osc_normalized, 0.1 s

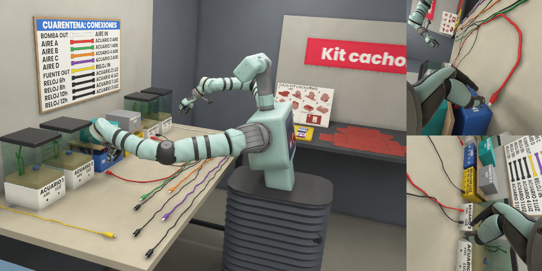R 569 -300 992, 30 -30 -91, 71 71 0, 9, tips 13 24 104, 13 54 105, 6 36 62. L 671 258 892, 35 -11 -93, 30 95 0, 9, tips 13 -24 105, 13 -54 105, 5 -37 63. Base. Camera -142 1554 1501, 29 -91 -30, -94 -32 7

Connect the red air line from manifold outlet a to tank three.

[0.000, 0.000, 0.000, 0.000, 0.000, 0.000, 0.78, 0.000, 0.000, 0.000, 0.000, 0.000, 0.000, 0.000, 0.000, 0.000, -0.001, 0.000, -0.005, 0.000, -0.009, 0.000, 0.79, 0.000, 0.000, 0.000, 0.000, 0.000, 0.000, 0.000, 0.000, 0.000, 0.000, 0.000, 0.000]
